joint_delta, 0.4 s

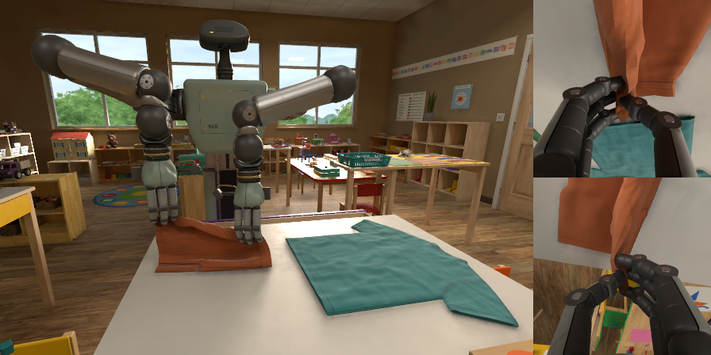R joints 113 36 -115 113 -73 12 150, 486 -181 922, 0 -1 -100, 97 26 0, 0, tips 0 -4 142, 23 2 144, 0 12 148, -23 1 144. L joints 99 15 -109 102 -72 -2 156, 511 36 859, 13 1 -99, -93 34 -12, 1, tips 0 6 142, 23 -5 144, 0 -13 147, -23 -3 144. Torso joints 694. Base. Camera 1131 -38 1167, -96 18 -23, 18 98 0

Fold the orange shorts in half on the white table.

R500479499429493521451500t500509496i500499499m500487495r500499499 L510492490475510516484499t500493496i500501499m500511496r500501499 B500500500
